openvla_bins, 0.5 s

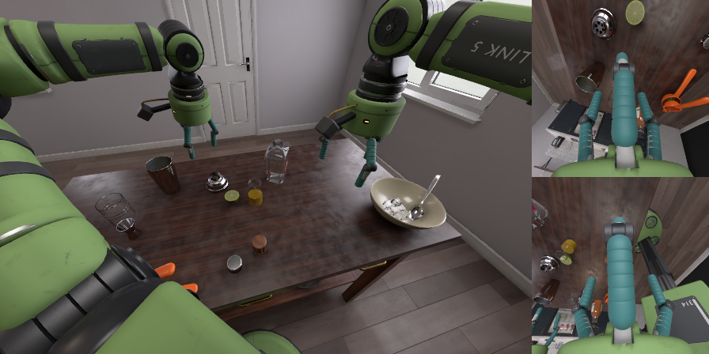R 176 -23 380, 0 74 67, 86 35 -38, 102. L -187 -89 489, -16 61 78, 77 57 -28, 70. Camera 545, 0 -74 -67

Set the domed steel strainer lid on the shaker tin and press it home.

128 128 128 128 128 128 255 128 151 194 169 122 182 175
